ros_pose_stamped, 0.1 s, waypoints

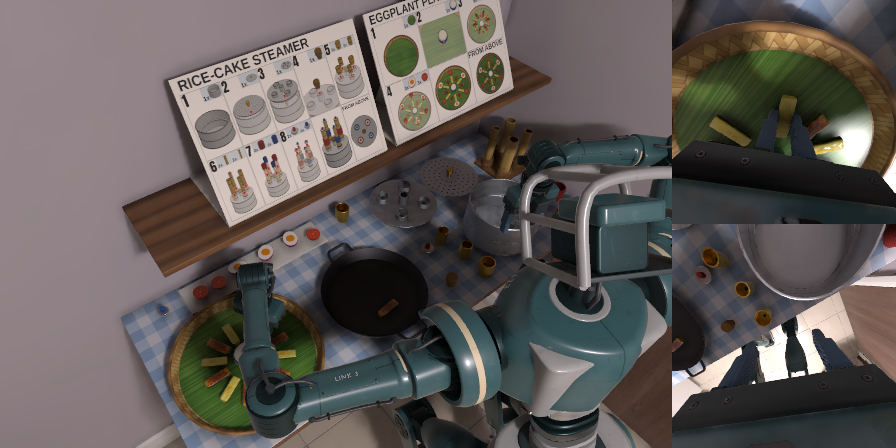R 335 -154 187, 0 0 -100, -4 -100 0, 76. L 373 501 26, 0 0 -100, -70 -71 0, 18. Base. Camera -276 567 1090, 63 -24 -74, -36 -93 0
right_pose: {position: {x: 0.3348, y: -0.1540, z: 0.1873}, orientation: {x: 1.000, y: -0.021, z: -0.002, w: 0.002}}
right_gripper: {position: 0.0760}
left_pose: {position: {x: 0.3732, y: 0.5012, z: 0.0259}, orientation: {x: -0.925, y: 0.380, z: -0.002, w: 0.001}}
left_gripper: {position: 0.0184}
base: {forward: 0.0000, left: 0.0000, turn_left: 0.000}

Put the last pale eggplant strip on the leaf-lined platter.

right_pose: {position: {x: 0.3340, y: -0.1533, z: 0.1882}, orientation: {x: 1.000, y: -0.017, z: 0.000, w: 0.002}}
left_pose: {position: {x: 0.3735, y: 0.5014, z: 0.0213}, orientation: {x: -0.923, y: 0.386, z: -0.002, w: -0.001}}
left_gripper: {position: 0.0158}
base: {forward: 0.0001, left: 0.0000, turn_left: 0.000}
